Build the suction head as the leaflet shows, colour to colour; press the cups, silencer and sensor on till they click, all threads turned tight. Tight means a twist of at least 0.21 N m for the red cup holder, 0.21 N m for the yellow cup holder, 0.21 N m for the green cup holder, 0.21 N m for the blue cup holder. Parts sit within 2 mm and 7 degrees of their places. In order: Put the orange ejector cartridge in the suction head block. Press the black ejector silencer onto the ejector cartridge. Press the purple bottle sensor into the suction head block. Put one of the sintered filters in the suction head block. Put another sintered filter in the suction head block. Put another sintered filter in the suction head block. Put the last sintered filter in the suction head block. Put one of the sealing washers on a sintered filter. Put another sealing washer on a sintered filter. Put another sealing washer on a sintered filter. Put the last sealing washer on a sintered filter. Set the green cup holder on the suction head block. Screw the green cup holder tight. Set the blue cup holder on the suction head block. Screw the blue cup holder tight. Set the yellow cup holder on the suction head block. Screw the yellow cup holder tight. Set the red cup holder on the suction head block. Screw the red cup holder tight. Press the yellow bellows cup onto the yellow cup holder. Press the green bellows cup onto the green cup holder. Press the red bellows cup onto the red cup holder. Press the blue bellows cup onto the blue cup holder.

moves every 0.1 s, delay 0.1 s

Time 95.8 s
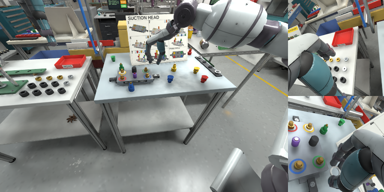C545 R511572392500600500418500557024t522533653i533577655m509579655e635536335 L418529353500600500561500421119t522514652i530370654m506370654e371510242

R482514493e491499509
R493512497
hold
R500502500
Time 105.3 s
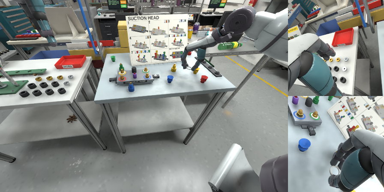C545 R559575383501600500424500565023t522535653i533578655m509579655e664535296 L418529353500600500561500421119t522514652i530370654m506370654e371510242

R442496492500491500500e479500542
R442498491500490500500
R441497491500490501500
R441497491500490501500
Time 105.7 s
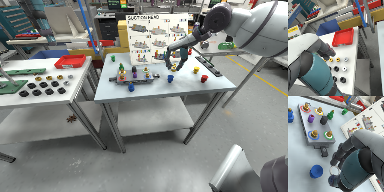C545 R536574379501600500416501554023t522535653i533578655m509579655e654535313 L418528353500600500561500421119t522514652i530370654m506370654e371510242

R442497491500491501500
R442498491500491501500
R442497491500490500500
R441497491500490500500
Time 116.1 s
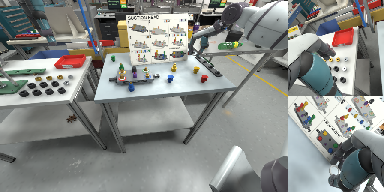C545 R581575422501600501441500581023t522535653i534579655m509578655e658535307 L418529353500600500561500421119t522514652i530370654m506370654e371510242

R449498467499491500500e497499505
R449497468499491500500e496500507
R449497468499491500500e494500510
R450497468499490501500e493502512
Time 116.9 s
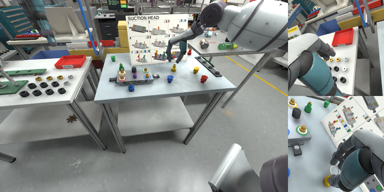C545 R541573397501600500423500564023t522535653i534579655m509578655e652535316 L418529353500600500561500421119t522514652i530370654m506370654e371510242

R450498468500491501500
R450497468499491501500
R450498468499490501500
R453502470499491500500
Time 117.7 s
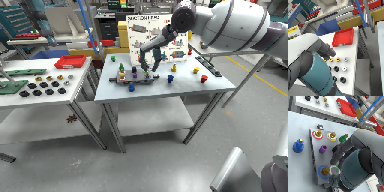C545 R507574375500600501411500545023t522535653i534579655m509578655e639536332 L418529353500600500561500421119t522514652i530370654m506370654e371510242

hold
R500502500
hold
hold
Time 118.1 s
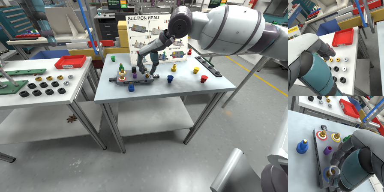C545 R506577374500600500411500545023t522535653i534579655m509578655e638536332 L418529353500600500561500421119t522514652i530370654m506370654e371510242

R500506501499499500500
R500511501498499500500
R500511501
R500507500
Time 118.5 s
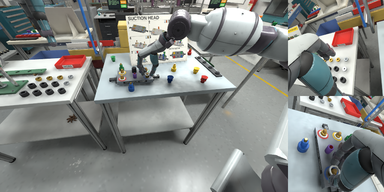C545 R505580374500600498410501544023t522535653i534579655m509578655e638537332 L418529353500600500561500421119t522514652i530370654m506370654e371510242

R500504500
R500504500
hold
R500502500
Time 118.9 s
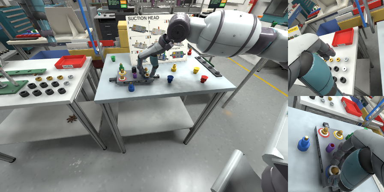C545 R505582374500600499410501544023t521535653i534579655m509578655e638537332 L418529353500600500561500421119t522514652i530370654m506370654e371510242

hold
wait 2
Rt500504500i499498500m500498500
Rt501500500i500500501m500499500
Rt500499500i500501500m500501500
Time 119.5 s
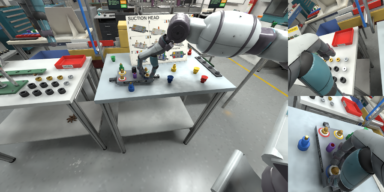C545 R505582374500600499410501544024t521535654i534579655m509578655e638537332 L418529353500600500561500421119t522514652i530370654m506370654e371510242

hold
Rt500500499i500502499m500502499
Rt500499500m500502500
Rt500495500i500506500m500506500
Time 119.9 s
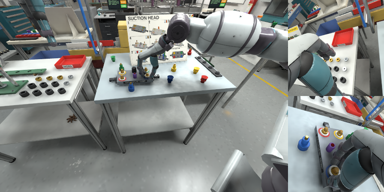C545 R505582374500600499410501544027t522533653i534581655m509580654e638537332 L418529353500600500561500421119t522514652i530370654m506370654e371510242

Rt500492500i500508500m500509500
Rt500494500
Rt500498500
hold
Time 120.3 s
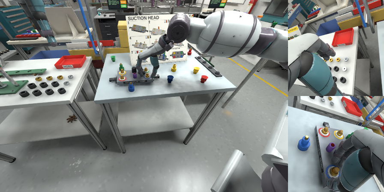C545 R505582374500600499410501544041t521527653i534588655m509588654e638537332 L418529353500600500561500421119t522514652i530370654m506370654e371510242

hold
R500495500
R500487500
R496478503
R489471508
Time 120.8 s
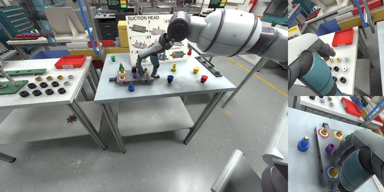C545 R505578374500600499410501544041t522527654i534589655m509589654e638536333 L418529353500600500561500421119t522514652i530370654m506370654e371510242

R477473516500499500500e476496523
R463483526500497500500e464496531
R454495532501497500500e455497535
R451501534501497500500
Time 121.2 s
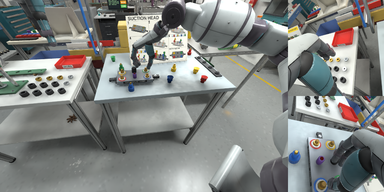C545 R495569382500600499409500542041t522527654i534589655m509589654e625535344 L418529353500600500561500421119t522514652i530370654m506370654e371510242

R451503534501497500500
R452503534501497500500
R455504532
R461506528501498500500e461500518
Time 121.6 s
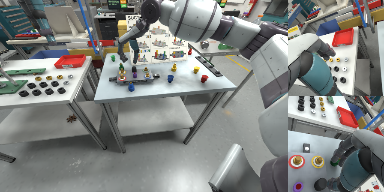C545 R476570395500600499408501538041t522527654i534589655m509589654e605535356 L418528353500600500561500421119t522514652i530370654m506370654e371510242

R470508521
R481509514502499501500
R490509507
hold
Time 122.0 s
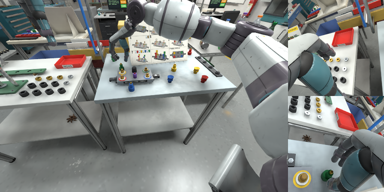C545 R465573403500600499407501536041t522527654i534589655m509589654e596536359 L418529353500600500561500421119t522514652i530370654m506370654e371510242

hold
hold
R500500500500500500500
R500501500t500504500i500498500m500498500
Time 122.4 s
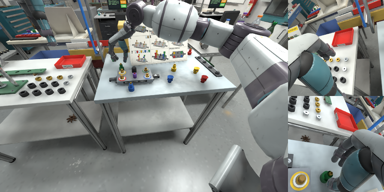C545 R464574404500600500407500537041t522527654i534589655m509589654e596536360 L418529353500600500561500421119t522514652i530370654m506370654e371510242

R500506500t500506500i500495500m500495500
R500513500
R500519500t500503499i499499500m500499500
R500522500t500506498i499498499m500498499
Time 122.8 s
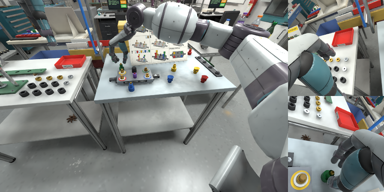C545 R464578404500600500407500536031t522533653i534585655m509585654e596538359 L418529353500600500561500421119t522514652i530370654m506370654e371510242

R500518500t499500500i500499500m500499500
R501512500
Rt500497501
R500501500i500499500
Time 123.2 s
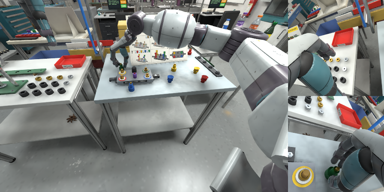C545 R465583404500600500407500537030t521533653i534584655m509584654e597540359 L418529353500600500561500421119t522514652i530370654m506370654e371510242

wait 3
Rt500504500i500497500m500497500
Rt500505500i500495500m500495500
Rt500505500m500495500
Rt500505500i500495500m500495500
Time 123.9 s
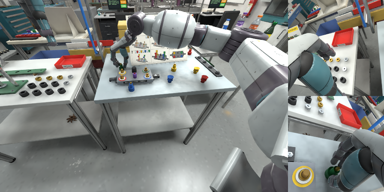C545 R465583404500600500407500537023t522536653i534580655m509580654e596540359 L418529353500600500561500421119t522514652i530370654m506370654e371510242

Rt500504500i500495500m500495500
Rt500504500i500495500m500495500
Rt500504500i500495500m500495500
Rt500505500i500495500m500495500
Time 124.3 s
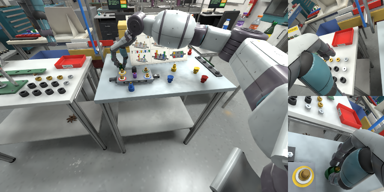C545 R465583404500600500407500537013t522541653i534574655m509574655e596540359 L418529353500600500561500421119t522514652i530370654m506370654e371510242

Rt500501500i500499500m500499500
Rt500504499i499498499m500499499
Rt500508497i499497498m499497498
Rt501510496i499496498m499496497
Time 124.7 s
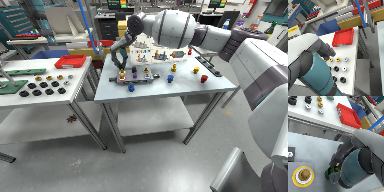C545 R465583404500600500407500537010t522542654i534573655m509573655e596540359 L418529353500600500561500421119t522514652i530370654m506370654e371510242

R500496500t501509497m500496498
R500489500t501509498i499495499m500495499
R502478499500499500500m500495499e500490500
R506468497500497500500e503487499
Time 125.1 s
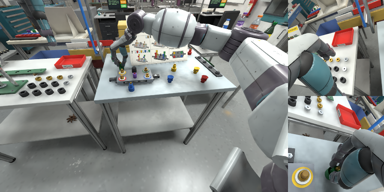C545 R465579404500600500407500536009t522543653i534572655m509573655e596539359 L418529353500600500561500421119t522514652i530370654m506370654e371510242

R518466494500494500500
R533472489500492500500
R545480485500491500500
R550486483499490500500
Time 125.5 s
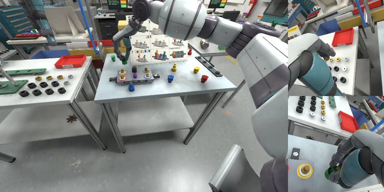C545 R476568400500600501404499527009t522543653i534572655m509572655e606535355 L418529353500600500561500421119t522514652i530370654m506370654e371510242

R551490482499490499500
R550492482499490499500
R547496483499490499500e537496477
R541502486499491500500
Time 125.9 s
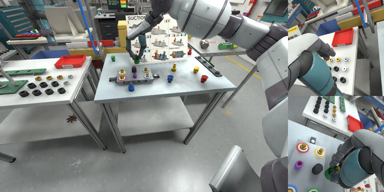C545 R495564392500600501401500513009t522543653i534572655m509572655e622535346 L418529353500600500561500421119t522514652i530370654m506370654e371510242

R530508490499494500500
R518513494499497499500
R507512497
hold
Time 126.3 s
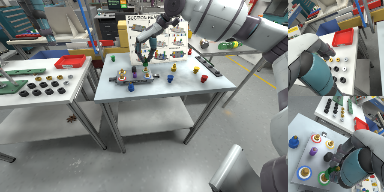C545 R504568389500600501400500508009t522543653i534572655m509572655e629535341 L418528353500600500561500421119t522514652i530370654m506370654e371510242

R500501500499500500500
hold
hold
R500506500t500511497i499494498m500494497
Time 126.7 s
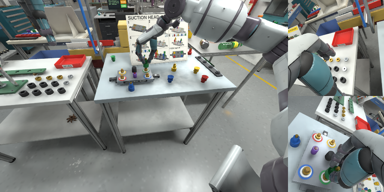C545 R504568389500600500400500508009t522543653i534572655m509572655e629535341 L418528353500600500561500421119t522514652i530370654m506370654e371510242

R500512500t501515495i499492497m499492496
R500513500t501516495
R500509500i498491497
R500506500t501516495m500492497
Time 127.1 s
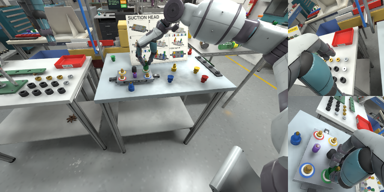C545 R504572389500600500400500508008t521544653i534571654m508572654e629536341 L418528353500600500561500421119t522514652i530370654m506370654e371510242

R500505500
R500503500500501500500
R500501500500505500500
R500501500500518500500
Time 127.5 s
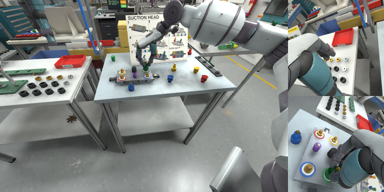C545 R504573389500600500401500510008t521543653i534571654m509572654e630536340 L418528353500600500561500421119t522514652i530370654m506370654e371510242

R500501500500532500500
R500501500500540500500
R500501500500542500500
R500501500501543500500
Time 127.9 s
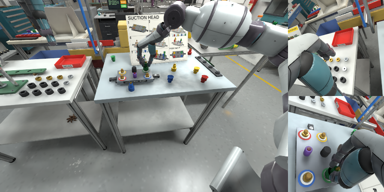C545 R504573389500600499417501556008t521543653i534571654m509572654e632536338 L418528353500600500561500421119t522514652i530370654m506370654e371510242

R500501499501544500500e492498507
R500501499501545500500
R499501500500548499500
R499501500500550499500e464499527
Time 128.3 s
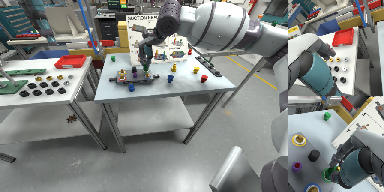C545 R504574389499600499465500594008t521543653i534571654m509572654e626536343 L418529353500600500561500421119t522514652i530370654m506370654e371510242

R499501500500548499500
R500501500501539498500
R500500500500523498500
hold
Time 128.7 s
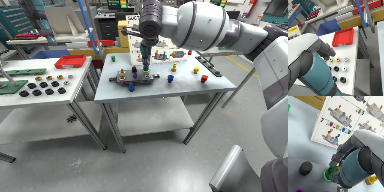C545 R504574389499600500517500599008t521543653i534571654m509572654e614536351 L418529353500600500561500421119t522514652i530370654m506370654e371510242

hold
hold
Rt502515495i499493498
Rt501507498i499497499m500497499
Rt500499500i499500500m500501500
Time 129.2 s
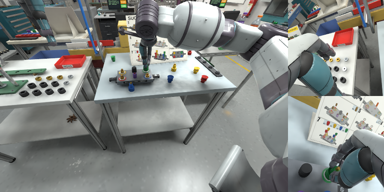C545 R504574389500600500518500598011t521541653i534572655m509573655e613536352 L418529353500600500561500421119t522514652i530370654m506370654e371510242

R501501500i500501500
Rm500501500
Rt500499500i500501500m500501500
Rt500498500i500502500m500502500
Rt500495500i499506500m500506500
R500500500t500495500i499507500m500506500
Rt500497500m500504500
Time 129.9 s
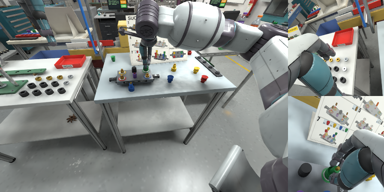C545 R504574389500600500518500598020t521537653i533578655m509578655e613536352 L418529353500600500561500421119t522514652i530370654m506370654e371510242

Ri500502500
Ri501499500
hold
R500500500500487500500
R500500500500470500500t500501500
